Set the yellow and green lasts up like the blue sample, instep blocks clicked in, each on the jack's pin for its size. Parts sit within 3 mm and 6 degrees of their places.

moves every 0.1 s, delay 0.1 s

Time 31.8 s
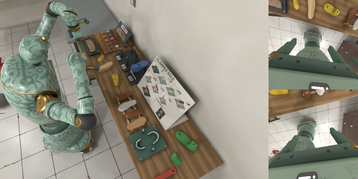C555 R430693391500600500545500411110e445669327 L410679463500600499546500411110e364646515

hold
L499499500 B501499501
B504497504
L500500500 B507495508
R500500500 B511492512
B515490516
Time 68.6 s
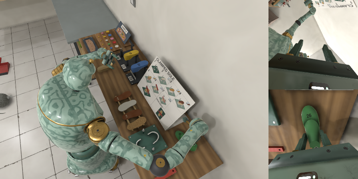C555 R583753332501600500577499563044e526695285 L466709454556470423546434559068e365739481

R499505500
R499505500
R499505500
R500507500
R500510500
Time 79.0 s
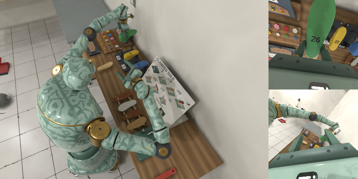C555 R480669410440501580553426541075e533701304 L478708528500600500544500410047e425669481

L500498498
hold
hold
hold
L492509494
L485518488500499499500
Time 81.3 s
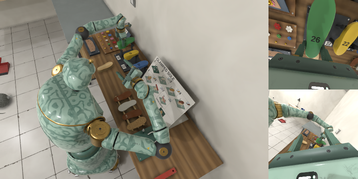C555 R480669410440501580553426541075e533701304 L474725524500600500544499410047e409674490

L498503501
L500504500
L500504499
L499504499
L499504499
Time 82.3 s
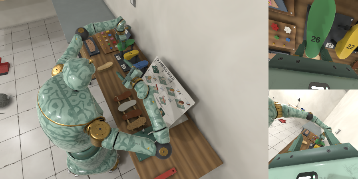C555 R480669410440501580553426541075e533701304 L473730525501600500544500410047e408677491

L499504499
L500504500
L499506500
L499508499
L499500500
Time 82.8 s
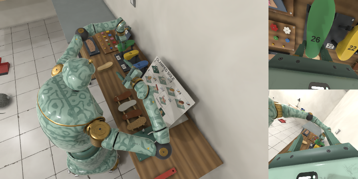C555 R480669410440501580553426541075e533701304 L473732525501600501544500410047e407678492

hold
hold
hold
hold
hold
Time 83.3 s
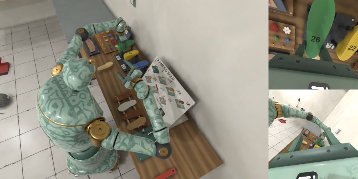C555 R480669410440501580553426541075e533702304 L473732525501600501544500410047e408678492

L499500499500500500527
hold
hold
hold
L499492499
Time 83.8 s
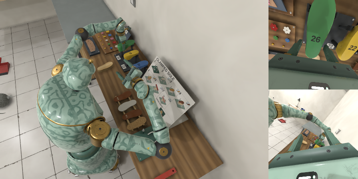C555 R480669410440501580553426541075e533701304 L473732524501600501544500410074e407678492

L498475499
L494458497
L485448493
L478449489
L474458488
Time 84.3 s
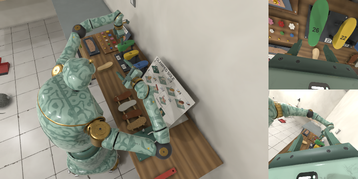C555 R480669410440501580554426541075e533701304 L469714522502600501544500410074e405670490

L477471489
L487486494499500501500
L496496498
hold
hold
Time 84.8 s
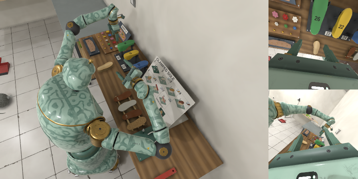C555 R480669410440501580554426541075e533702304 L462704519501600500544499410074e396664489

hold
hold
L500501500
hold
L499500500
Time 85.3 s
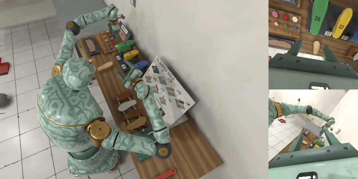C555 R480669410440501580553426541075e533701304 L462705519501600500544500410074e397664489

hold
hold
hold
hold
hold
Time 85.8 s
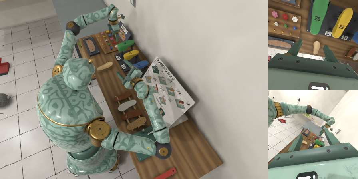C555 R480669410440501580553426541075e533701304 L462705519501600500544500410074e396664489

hold
hold
hold
hold
hold
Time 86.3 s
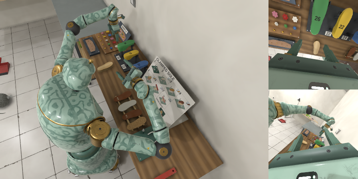C555 R480669410440501580553426541075e533701304 L462705519501600500544500410074e396664489

done
